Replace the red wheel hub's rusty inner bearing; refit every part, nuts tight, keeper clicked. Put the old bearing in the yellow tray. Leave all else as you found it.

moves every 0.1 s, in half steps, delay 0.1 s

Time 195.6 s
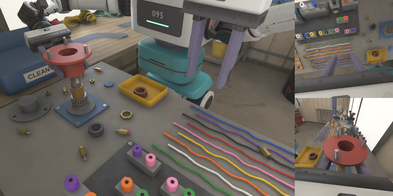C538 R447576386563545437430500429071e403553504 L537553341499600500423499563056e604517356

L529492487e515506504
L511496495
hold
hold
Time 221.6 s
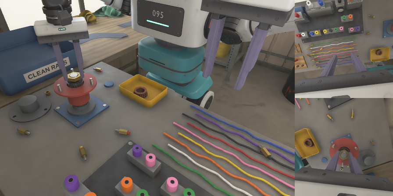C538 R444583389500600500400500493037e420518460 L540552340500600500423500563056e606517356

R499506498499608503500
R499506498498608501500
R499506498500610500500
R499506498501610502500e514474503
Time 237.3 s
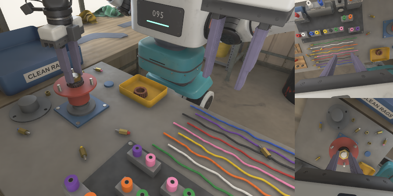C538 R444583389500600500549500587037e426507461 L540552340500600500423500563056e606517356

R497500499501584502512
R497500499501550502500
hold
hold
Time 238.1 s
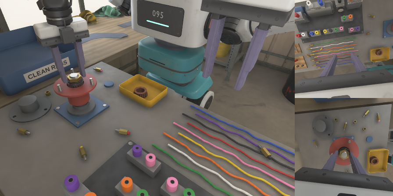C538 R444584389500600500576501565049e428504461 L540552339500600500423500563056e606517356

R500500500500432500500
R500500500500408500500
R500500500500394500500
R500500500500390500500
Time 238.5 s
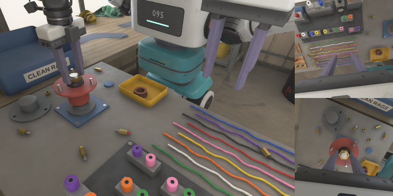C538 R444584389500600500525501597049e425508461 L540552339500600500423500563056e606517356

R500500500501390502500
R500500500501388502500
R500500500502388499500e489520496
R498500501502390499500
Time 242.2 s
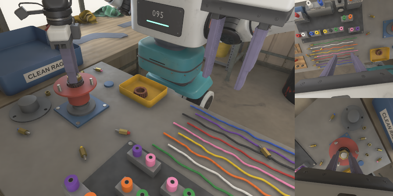C538 R444584389500600500503500600037e424510461 L540552340500600500423500563056e606517356

R499500498501576502500
R499500498501562502500
R499500498501550502500
R499500498501546502500
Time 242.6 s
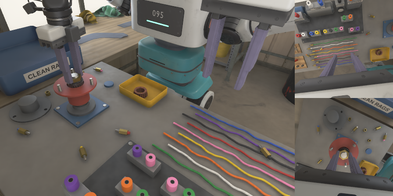C538 R444584389500600500549500587037e426507461 L540552340500600500423500563056e606517356

R499500498501548502500
R499500498500548500500
R499500498498544501500e513484501
R499500498498530501500
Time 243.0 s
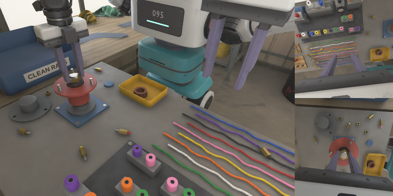C538 R444584389500600500574500567037e428504461 L540552340500600500423500563056e606517356

hold
hold
R499500498500504500512
hold
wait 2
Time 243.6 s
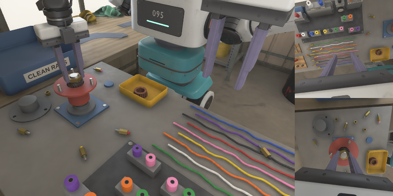C538 R444584389500600500577500563045e428504461 L540552340500600500423500563056e606517356

hold
hold
R501498502
R500484500
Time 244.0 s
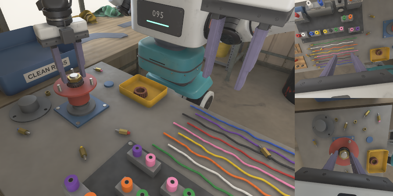C538 R444584389500600500578500562049e428504461 L540552339500600500423500563056e606517356

R501470502500498500500
R504460509500490500500
R509460520500476500509
R518476538500454500500
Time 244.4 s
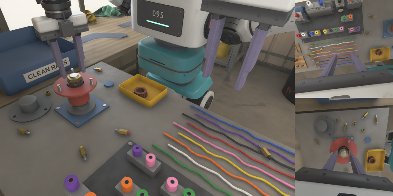C538 R444577390500600500575500567049e429502464 L540552339500600500423500563056e606517356

R526498554501434502500
R528508566501420502500
R533512573502412499500
R534516575502408499500
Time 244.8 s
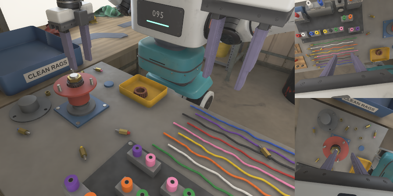C538 R451577404499600499523501597058e423503474 L540552340500600500423500563056e606517356

R534522575502408499500
R534536575502408499500e472522536
R533552571502412499500
R527574558502428499500
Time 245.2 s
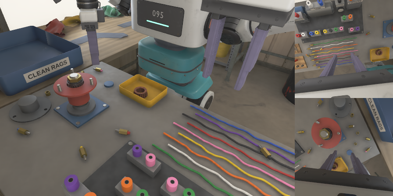C538 R459585420499600499456500590058e417508482 L540552340500600500423500563056e606517356

R521590543502446499500
R512596528502466499500
R506590515502482499500
R503570507500492500500e493526479
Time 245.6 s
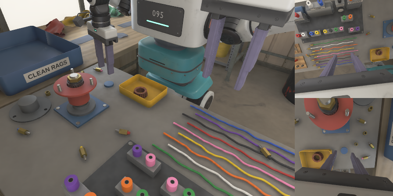C538 R462602427499600500432499574058e412517479 L540552340500600500423500563056e606517356

R501544502e497512488
R500520500
hold
hold
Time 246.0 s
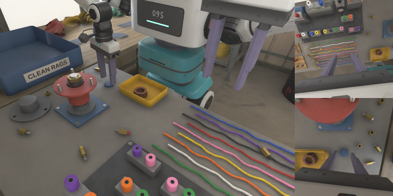C538 R462611427499600500431500572058e412519477 L540552340500600500423500563056e606517356

hold
hold
R500510500501500497500
R500520500
R500524500
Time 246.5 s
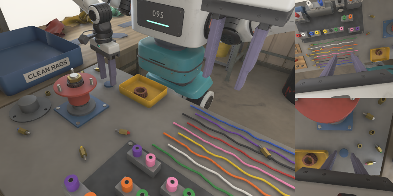C538 R462613427500600500431500572058e411520476 L540552339500600500423500563056e606517356

R500522500
R500514500
R500506500
hold
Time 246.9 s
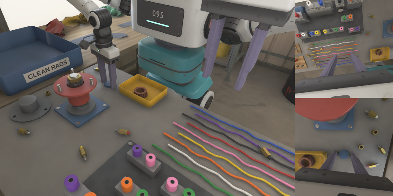C538 R462616427500600500431500572058e411522475 L540552339500600500423500563056e606517356

R500500500500500500460
R500498500500500500460
R500498500500500500460
R500500500500500500460
R500500500500500500460
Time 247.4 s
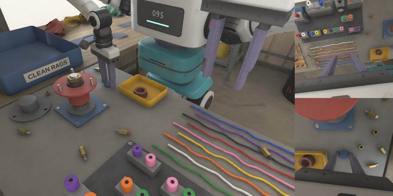C538 R462616427500600500431500572039e411522475 L540552339500600500423500563056e606517356

hold
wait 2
R500488500
R500472500
R500448500
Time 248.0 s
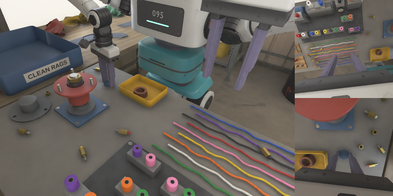C538 R462613427500600500431500572039e411520476 L540552339500600500423500563056e606517356

R499428498
R498412494500498500500e512462528
R494406487502494499500
R483410466502484499500
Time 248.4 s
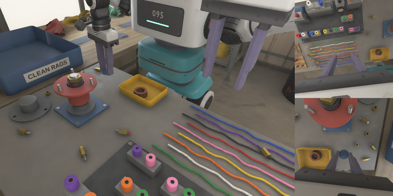C538 R462595426500600500429500571039e413513482 L540552340500600500423500563056e606517356

R474422446500474500500
R467438429500466500500
R463452418500462500500
R460462413500460500500
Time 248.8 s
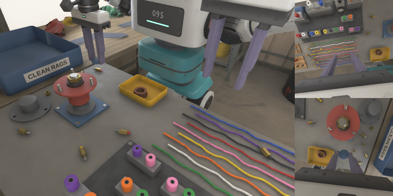C538 R454579409501600501413501549039e416512476 L540552340500600500423500563056e606517356

R460468413498460501500e520502446
R462472416498462501500e523500447
R466476425498464501500
R473494442496472502500
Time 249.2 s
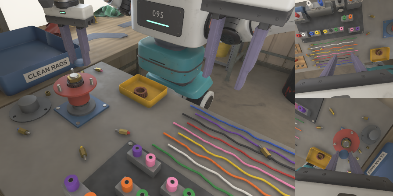C538 R445573393501600501403501523039e420513464 L540552339500600500423500563056e606517356

R481514460496482502500
R489526481498490501500
R497528493
R500518500
